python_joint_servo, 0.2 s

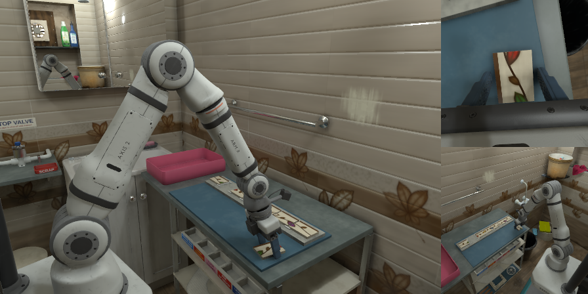R joints 21 26 125 1 13 -3, 511 -173 25, 26 -10 -96, -33 -94 0, 68. Torso joints 481. Camera -126 -623 560, 67 69 -28, 71 -70 -1
arm.servo_j([0.367, 0.450, 2.183, 0.018, 0.226, -0.044])
arm.gripper.move(0.068)
torso.move(0.481)

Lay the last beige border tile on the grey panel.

arm.servo_j([0.367, 0.451, 2.183, 0.018, 0.226, -0.043])
arm.gripper.move(0.047)
